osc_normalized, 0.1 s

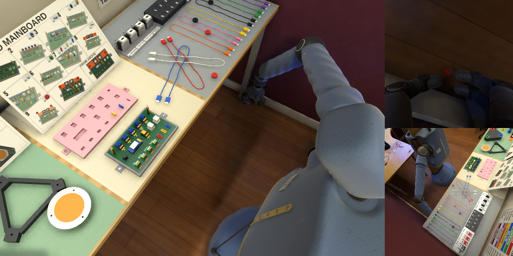R 521 -870 29, 3 -4 -100, 93 38 1, 25, tips 0 -24 159, 15 23 160, -15 23 160. Base. Camera 233 352 1618, 27 -44 -85, -83 -56 3

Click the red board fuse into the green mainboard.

[-0.007, 0.005, -0.032, 0.000, 0.000, 0.000, 0.68, 0.000, 0.000, 0.000, 0.000, 0.000, 0.000, 0.000, 0.000, 0.000, 0.000, 0.000, 0.000]
